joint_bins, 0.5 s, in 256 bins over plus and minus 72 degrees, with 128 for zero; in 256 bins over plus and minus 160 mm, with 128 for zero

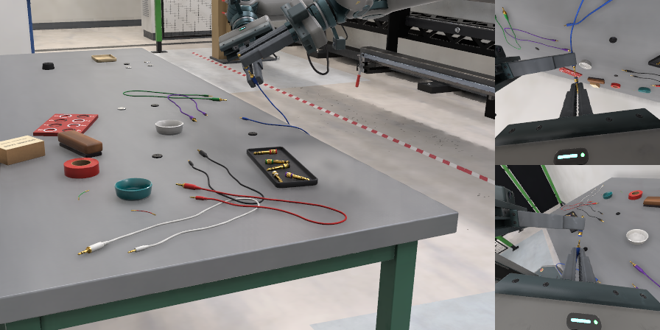R joints 72 27 -74 57 -48 80 -57, 696 -62 102, -27 82 -51, 90 3 -43, 7. L joints 98 3 -113 103 -141 97 -30, 710 -18 155, 84 23 -49, -46 79 -41, 5. Torso joints 708. Base. Camera 447 1377 387, 17 -93 -32, -98 -18 1

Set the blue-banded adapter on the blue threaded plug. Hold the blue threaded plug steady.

128 128 128 128 128 128 128 0 128 128 128 128 128 128 128 0 128 128 128 128
